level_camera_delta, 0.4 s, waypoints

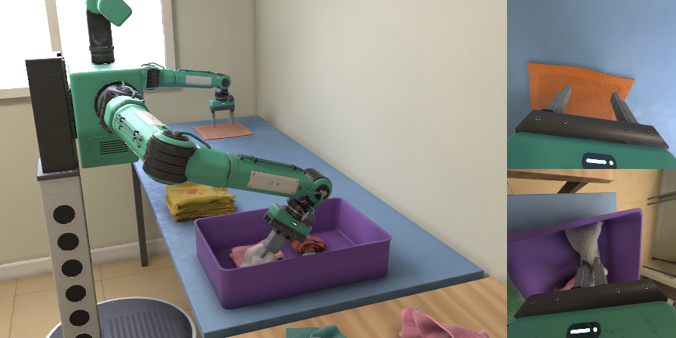R 20 653 1172, -57 80 -20, -75 -61 -26, 10. L -160 675 2503, -1 100 0, -94 -1 -33, 78. Base. Camera 740, -1 34 94, 100 2 0

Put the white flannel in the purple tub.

R525520510498499504496 L500501501500500500500 B500500500
